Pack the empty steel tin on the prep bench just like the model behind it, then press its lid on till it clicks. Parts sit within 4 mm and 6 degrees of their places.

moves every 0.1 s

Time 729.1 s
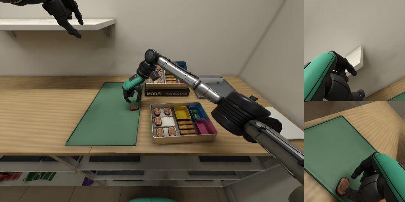C542 R477584342499600498402499478010t515529624i515565625m506544574r490540566l478539559e559553295 L444510342500582558503558419020t516478624i515428626m506457574r490460566l479461560e380519250 E500534

R498487500500499499500t500487500i500513500
R497496500t500482500i500518500
R498500500500499500500t500485500i500515500
hold
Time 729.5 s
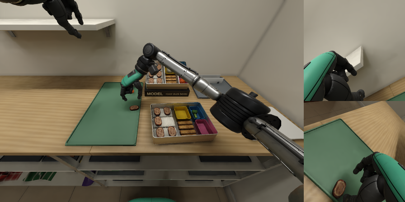C542 R476580342500600498403499477035t515513624i515582625m506544574r490540566l478539559e557551295 L444510342500582558503558419020t516478624i515428626m506457574r490460566l479461560e380519250 E500534

hold
Rt500498500
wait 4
R500499500
R500500500
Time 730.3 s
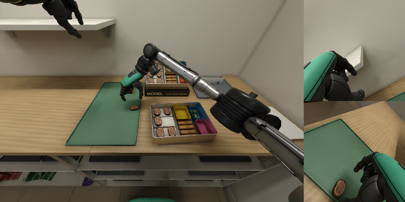C542 R476580342500600498403499477042t515508624i515585625m506544574r490540566l478539559e557551295 L444510342500582558503558419020t516478624i515428626m506457574r490460566l479461560e380519250 E500534

R501505500501500501500
R503512500501501502500
R503518500
R502522500
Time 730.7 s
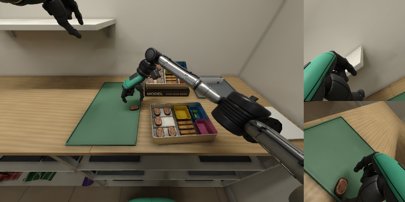C542 R477585342498600499402498478042t515508624i515585625m506544574r490540566l478539559e559554295 L444510342500582558503558419020t516478624i515428626m506457574r490460566l479461560e380519250 E500534

R501524500
R500524500
R500519500
R500513500
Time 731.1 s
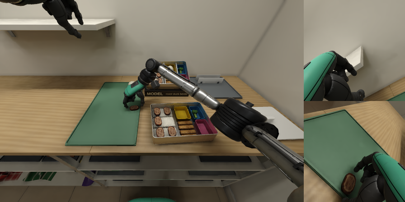C542 R477594342498600499402498478042t515508624i515585625m506544574r490540566l478539559e559558293 L444510342500582558503558419020t516478624i515428626m506457574r490460566l479461560e380519250 E500534

R500507499
hold
hold
Rt500502500i500497500
Rt500505500i500495500
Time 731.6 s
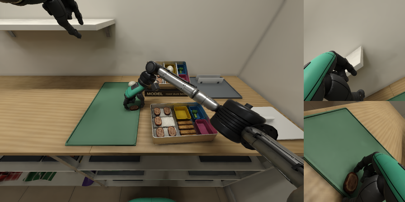C542 R477596342498600499402497478040t515509624i515585625m506544574r490540566l478539559e559559293 L444510342500582558503558419020t516478624i515428626m506457574r490460566l479461560e380519250 E500534

Ri500495500
Rt500504500i500495500
Rt500503500i500495500
Rt500498500i500495500
Rt500498500i500495500
Ri500495500
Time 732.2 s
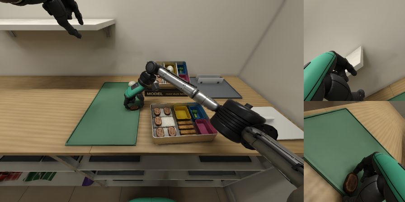C542 R477596342497600499402497478036t515511624i514579625m506544574r490540566l478539559e559559293 L444510342500582558503558419020t516478624i515428626m506457574r490460566l479461560e380519250 E500534

Ri501495500
Ri501495500
Rt500501500i501499500
Rt500503500i500498500m500500499r500500499
Rm500500498r500500498l500501499
Ri500497500
Rm500500498r500500498l501501498
hold
Rt500502500i501496500
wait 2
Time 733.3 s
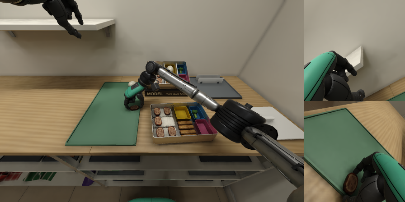C542 R477596342497600499402497478034t515513625i515579626m506544571r490540564l479540557e559559293 L444510342500582558503558419020t516478624i515428626m506457574r490460566l479461560e380519250 E500534

R500495500
R500488500
R500478500500500499500e500486504
R500473500t500502500i500496500
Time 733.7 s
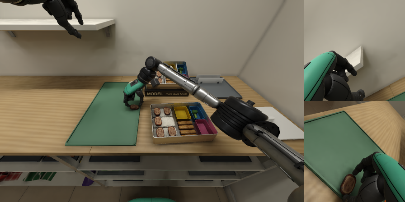C542 R477590342499600499402498478031t515514625i515575626m506544571r490540564l479540557e559557294 L444510343500582558503558419020t516478624i515428626m506457574r490460566l479461560e380519250 E500534

R500476500500500499500t500502500
Rt500503500i500498500
R500497500t500503500i500496500m500500503r500500503l500499502
Rt500505500i500494500
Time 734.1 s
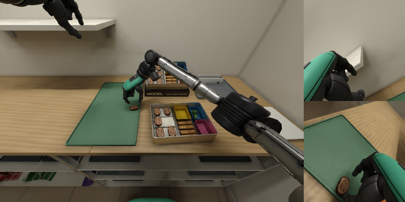C542 R477586342499600499402499478026t515517625i515572626m506544573r491540565l479539558e559553295 L444510343500582558503558419020t516478624i515428626m506457574r490460566l479461560e380519250 E500534

Rt500505500
Rt500505500i500494500l500500501
Rt500505500i500494500
Rt500505500i500494500
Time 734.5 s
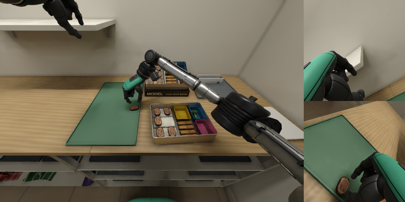C542 R477586342499600499402499478016t515523625i515564626m506544574r491540566l479539560e559553295 L444510343500582558503558419020t516478624i515428626m506457574r490460566l479461560e380519250 E500534

Rt500505500i500494500
R500497500t500505500i501494500
R500494500t500505500i501494500
R500489499t500505500i501493500
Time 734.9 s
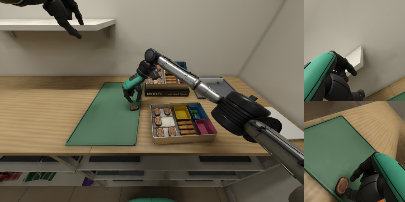C542 R477584342499600499402499478007t515529625i516557626m506544574r491540567l479539560e559553295 L444510343500582558503558419020t516478624i515428626m506457574r490460566l479461560e380519250 E500534

R500487499t500504500i500495500
R499488500t500497500i499511499
R497494500500499500500t499490500i498520500
Rt500485500i499523499
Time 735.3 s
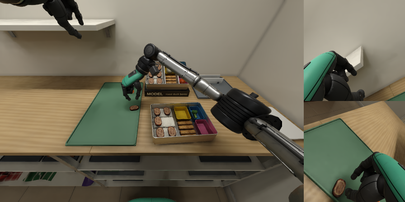C542 R476581342499600499403499477016t515525625i515568626m506544574r491540567l479539560e558551295 L444510343500582558503558419020t516478624i515428626m506457574r490460566l479461560e380519250 E500534

Rt500482500i500520500
R500500500t500486499i500513499
Rt500491500i500508500
Rt500496500
